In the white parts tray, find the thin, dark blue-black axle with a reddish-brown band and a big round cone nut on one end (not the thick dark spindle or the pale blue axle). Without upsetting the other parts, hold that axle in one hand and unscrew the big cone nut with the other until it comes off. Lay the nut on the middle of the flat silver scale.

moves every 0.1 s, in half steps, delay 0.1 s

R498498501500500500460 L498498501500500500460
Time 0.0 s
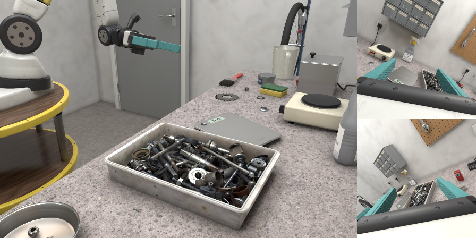C523 R420529363600507505501541409110e336443389 L495541496580507441444476421110e421451533

R501500502496500501460 L497498499504502499460
R504504505493500503460 L499498496507504497460
R511510506483498507500 L498498490514506492500
R521514509475496512460 L496498484523510488500
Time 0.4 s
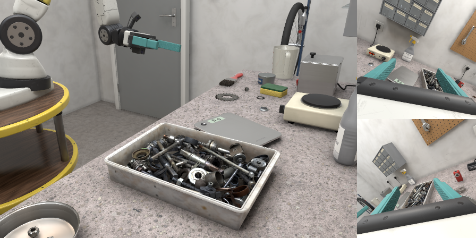C523 R421530364599509505501537407081e336443390 L495541496579508439442480421108e421450533

R526518511470496516460 L495498483529514486460
R528520510468494517460 L497496482530516484460
R528520510467492515465 L496496480530518484500
R528520510467492515500 L495498478530518484500
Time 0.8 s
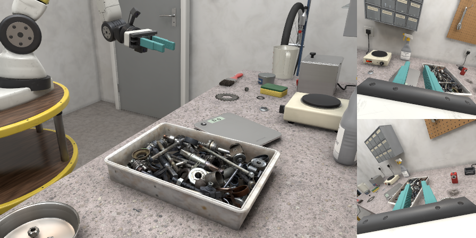C523 R428535366597523506503512401012e338441394 L494541491573514433432506427036e418448530

R526520511468492517500 L495496478529518482500
R527520513468490517500 L496496480527518481500
R527520513467490515500 L497496482527518481500
R527520513467488515500 L496496480527520481500
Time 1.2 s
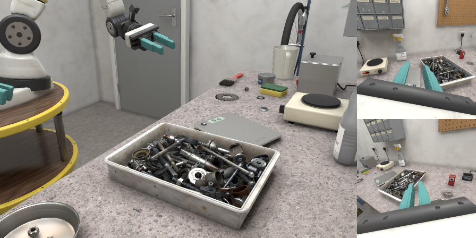C523 R434540369593535505510488401012e339440397 L494540486566520427425531441036e416446527

R526518511468486517500 L494496481527520481500
R528518510468486517500 L494498481525520481500
R526520511470486516500 L496496480524520479500
R526520511472484516500 L496496480524522479500
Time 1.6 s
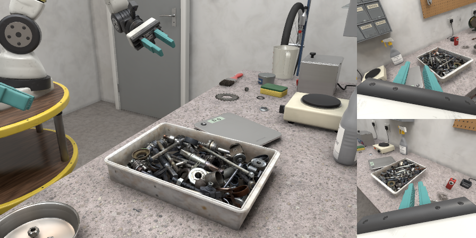C523 R440543371588546505522469407012e341439399 L494540483558525423424549458036e415445526

R526518511472484516500 L494496481524522479500
R526518511473482518500 L494498481521522478500
R526520511473482518500 L496496480521522477500
R526520511472480516500 L496496480521522477500
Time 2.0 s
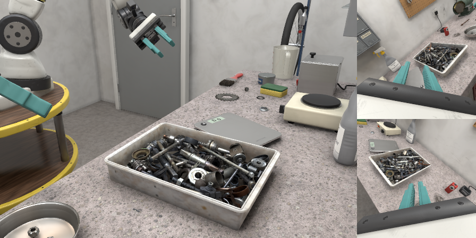C523 R447549373580559505540452422012e345439399 L493540478548531418429569484036e415444524

R525518514472478516500 L494496481519524477500
R526518511474478517500 L494496481519524477500
R526518511474478517500 L495496483519524477500
R526520511476478516500 L494496481517524478500
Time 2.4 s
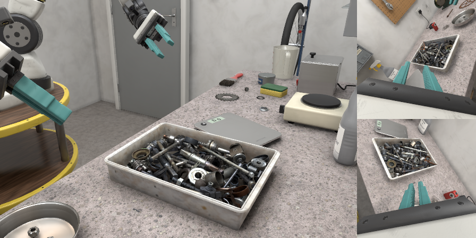C523 R453552375573569505556445438012e349440399 L493539474540535415440580504036e415444523

R524518512476476516500 L494496481517524478500
R523518510476476516500 L494496481516526476500
R526518511479474517500 L495496483514526475500
R526518511479474517500 L495496483514526475500
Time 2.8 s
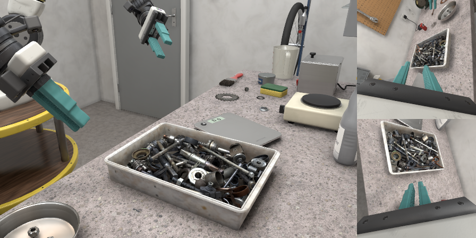C523 R458557378563578504572444460012e356442399 L492539470530540413457587525036e415444521

R524520512479474517500 L496496480514526475500
R522518511481472516500 L494496481513528478500
R523518510483470516500 L495496483511528478500
R524518512483470518500 L495496483510528477500
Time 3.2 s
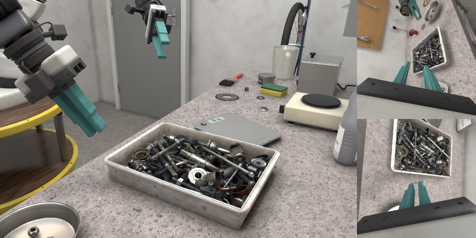C523 R465561380551586504586450488012e370444405 L491538465518544412483589541036e418445520

R524518512483472518500 L494496481509528475500
R524518512483470516500 L494494481507528475500
R523518510485470517500 L493494481507528475500
R523518510487470516500 L493496481507528475500
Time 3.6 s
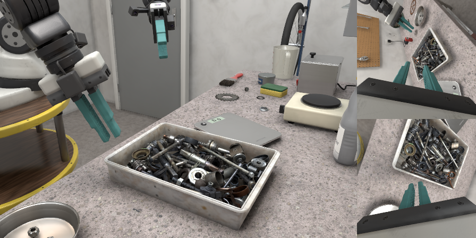C523 R470565383540592503591460511012e379447409 L491538461509547412505588548036e419445519

R523516510489468515500 L494496481505528476500
R523516510489468515500 L494496481504530477500
R524516512490468517500 L494496481504530477500
R524516512492468516500 L495496483503530475500
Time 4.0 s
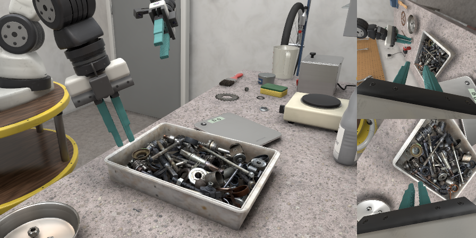C523 R476569385527596503590474535012e390453412 L490537457499550413532582547036e422447518

R523518510492468516500 L493494483503530475500
R521518509493468516500 L493494481501530476500
R518520508496468517500 L494494481500530478500
R513522506496468517500 L494496481500530478500
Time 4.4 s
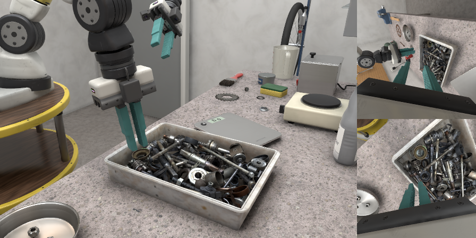C523 R482573387514599502581487558012e400460414 L490536454489552416556574538036e425448517

R509526507498468516500 L495496483497530477500
R507524506497468514500 L493494483497530477500
R505520502498474512500 L494496485498524484500
R503512503499482509500 L496496489497516488500
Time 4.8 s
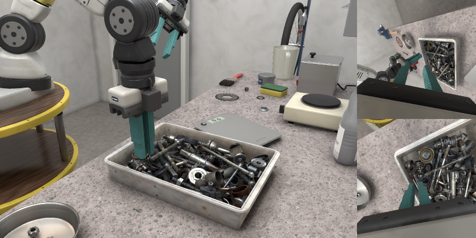C523 R484579389500600502564498577012e409471413 L489536449478554419575563521036e430451515

R500506500 L496498495500508494500
R498502501500498500500
L496498500500500500500
R497498499500500500500
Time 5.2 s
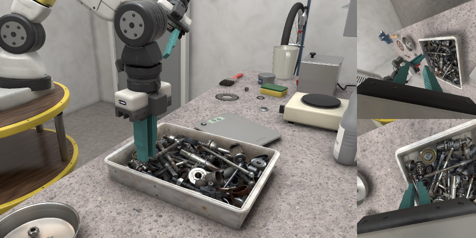C523 R485580389498600502561500579012e411473413 L489536449476555420578561518036e431451515

R497498499 L497498499
hold
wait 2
R496498500 L496496500
hold
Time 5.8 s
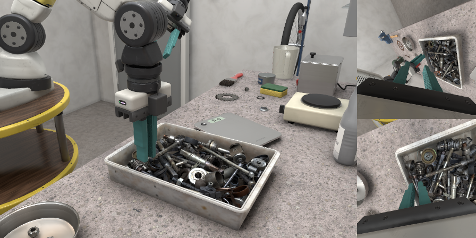C523 R485580389498600501561500579012e411473413 L489536449476554420577561518036e431452515

R496496500
L496498500
hold
R497502499
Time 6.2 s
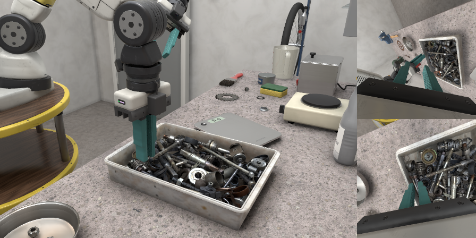C523 R484580389498600501561500579012e410472413 L489535449476554420577561518036e430451515

R497510499
R497520499
R497532499
R497538499
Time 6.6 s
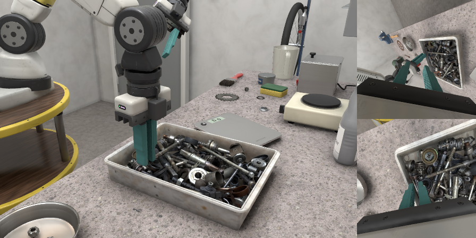C523 R485585389498600501561500579012e412474413 L489535449476554420577561518036e430451515

R497534499
R497526499
R497516499
R497508499
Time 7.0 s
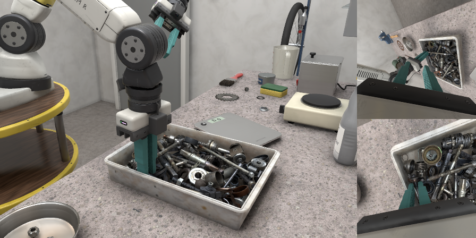C523 R485590389498600501561500579012e414477412 L489535449476554420577561518036e430451515

R496504501
hold
hold
R497498499499500498488
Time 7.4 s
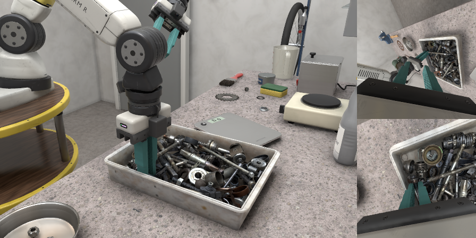C523 R484591389498600501561500579012e414477412 L489535449476554420577561518036e430451515

hold
hold
hold
hold
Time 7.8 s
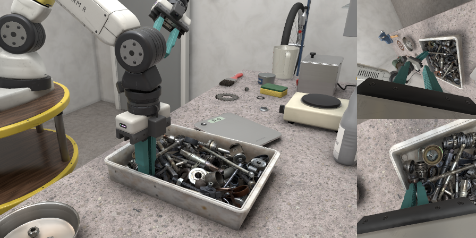C523 R484591389499600501561500579006e414477412 L489535449476554420577561518036e430451515

hold
R497496499 L497500499499502498500
R497490499 L496500495499504496500
R498482501 L494502491498506490500
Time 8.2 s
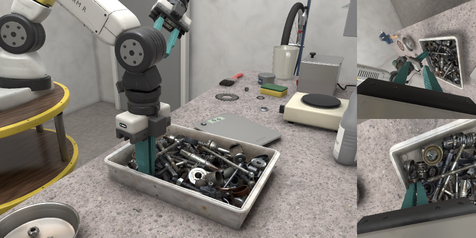C523 R484591389499600501561500579006e414477412 L489535449476554420578560517036e431451515

R500464500 L493506488495510483500
R501448502 L491510484494514479500
R500440506503504501500 L490512480493516477500
R496444512506512500500 L489512478492516475500
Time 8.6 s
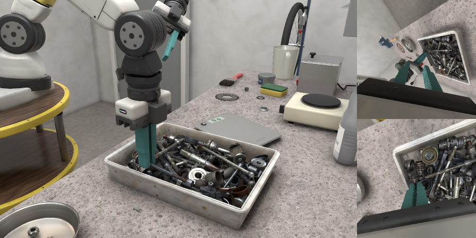C523 R485583389499600501561500579006e412474413 L488537446476554420586550508036e431452515

R494458517512522497500 L492510480491518473500
R492474523516528498500 L492510480491518473500
R491482525518532497500 L492512480494516474500
R491482525518534497500 L490512480494516474500
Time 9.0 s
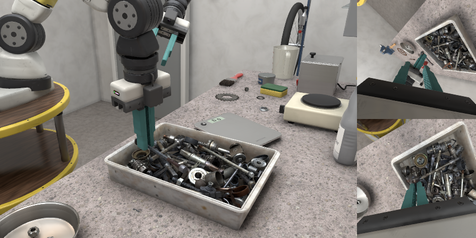C523 R484575394501599512576491564006e407469411 L486541441476554420595530492036e432453515

R491480525517534495500 L490512480491518473500
R491482525517534495500 L492512480491518473500
R490482523518534497500 L492512480492518475500
R490482523518532497500 L490512480492516475500
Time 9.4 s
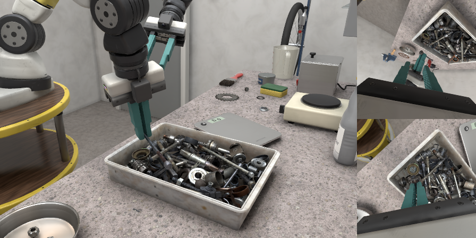C523 R482571400509597524590482540006e402464410 L485544436476554420597510478036e434454515

R490480523518532497500 L490510480492516475500
R492480523518534497500 L490510480493516473500
R492480523518534497500 L492512480493518473500
R492480523517534495500 L492512480492518475500
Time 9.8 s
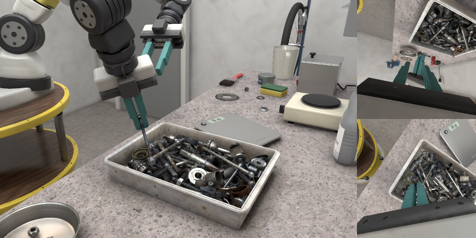C523 R481568404517593533596477517006e398461408 L484546433476555420594492467036e435455515

R493480525517534495500 L493512481492516475500
R493480525518532497500 L492512480491516473500
R492480523518532497500 L490512480491516473500
R491482521518534497500 L490512480492516475500
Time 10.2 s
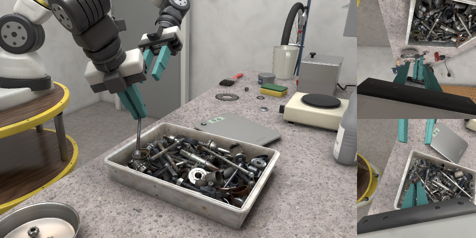C523 R480563410530587540595474486006e390455407 L482550428476554419584470455036e438457515

R491480521517534495500 L491510482495516476500
R493482520516530496500 L493510481495516476500
R493484516512524497500 L494506485495512483500
R495490509508516499500 L497504493496506491500
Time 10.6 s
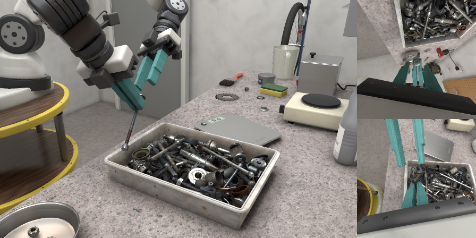C523 R479560414541581541589474462006e384450407 L481552424476555420572455448036e440459515

R495494504 L497500497498502494500
R498496501502502499500
L496498500500500500500
hold
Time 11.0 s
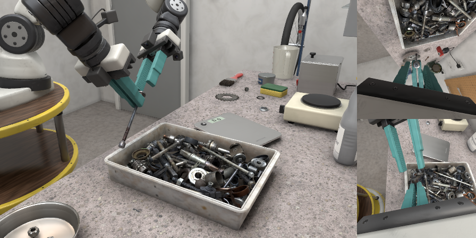C523 R479559415543580541587475458006e383450407 L481552424476554420571453447036e440459515

L497500499
L496502495499504496500
L494504491496506491500
L494508485497508486500
R496498500 L493512481496510484500
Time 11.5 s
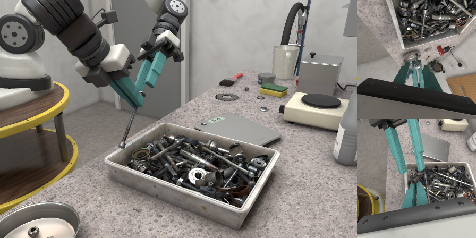C523 R479559415543580541587475458006e383450407 L481553423476554419568450446036e440459515

L490512480496508489500
L491510482
L493506488499500498500
L494504491
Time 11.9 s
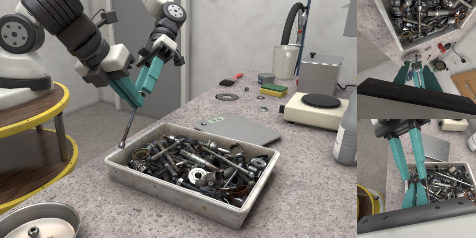C523 R479559415543580541587475458006e383450407 L479556418476554419561444444036e443462515

hold
hold
L498498501500500500463
hold
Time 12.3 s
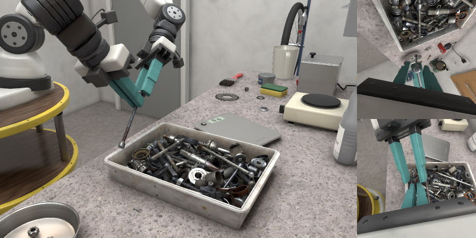C523 R479559415543580541587475458006e383450407 L479556418476554419561443444036e443462515

hold
hold
hold
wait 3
L497498499512476536500
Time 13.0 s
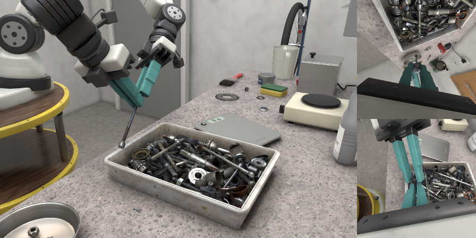C523 R479559415543580541587475458006e383450407 L479556418476554419561444444021e443462515

L497498499524450575500
L497498499527440588500
L496498501527440588500
L496498501527440588500
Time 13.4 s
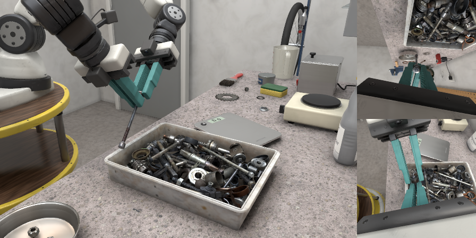C523 R479559415543580541587475458006e383450407 L479556418477554419594493468021e441459510

L497498499528440590500
L497498499528442590500
L497498499527442588500
L498498501527440588500
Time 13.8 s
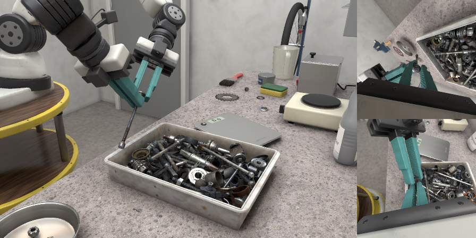C523 R479559415543580541587475458006e383450407 L479556418476555420581557515021e440458504

L498498501526440591500
L498498501526440591500
L497500499527440588500
L497500499527440588500
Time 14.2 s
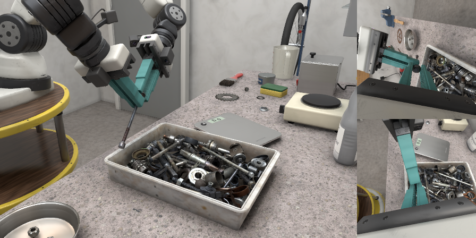C523 R479559415543580541587475458006e383450407 L479556418476554419523584549021e440457501

L498498501528440590500
L498498501528440590500
L498498501527440588500
L498500501529440588500
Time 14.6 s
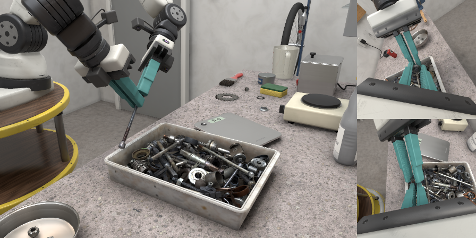C523 R479560415543580541587475458006e383450407 L479556418476554419446561557021e439456497

L498500501530440589500
L498500501528440590500
L498498501527440588500
L498498501527440588500
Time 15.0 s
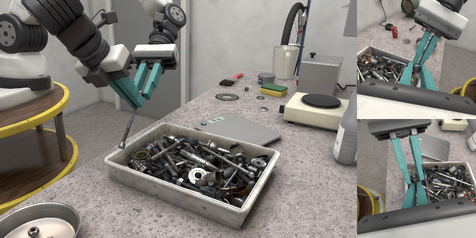C523 R479560415543580541587475458006e383450407 L479556418476554419404498527021e438456494

L497498499528440590500
L498500501528440590500
L498500501528440590500
L496498501528440590500
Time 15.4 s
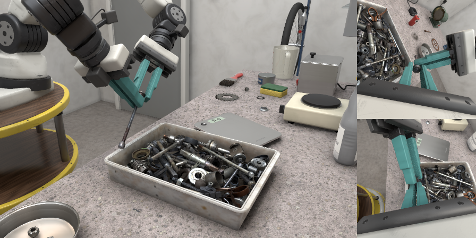C523 R479560415543580541587475458006e383450407 L479556418476554419433431474021e437455489

L496498501527440588500
L497498499527440588500
L497498499525446583510
L498498501517466552508
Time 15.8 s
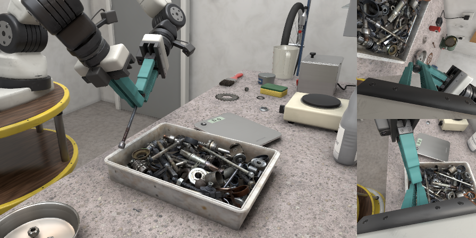C523 R479559415543580541587475458006e383450407 L479556418477554419506418443021e436455486

L498498501506488519500
hold
hold
hold
